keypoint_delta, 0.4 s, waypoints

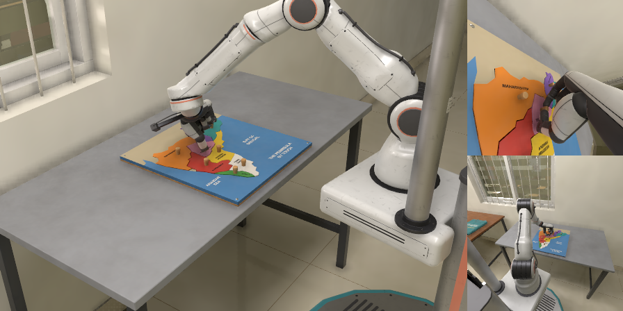R -103 845 1566, 33 93 16, -27 -7 96, 1, tips 24 50 154, 26 80 157, 9 64 89, -15 61 79, -31 59 72. Base. Camera 870, 0 49 87, 100 1 0

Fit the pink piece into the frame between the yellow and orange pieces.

R501503500500500496498500505t500499500i500501500m500500500r500501500l501500500
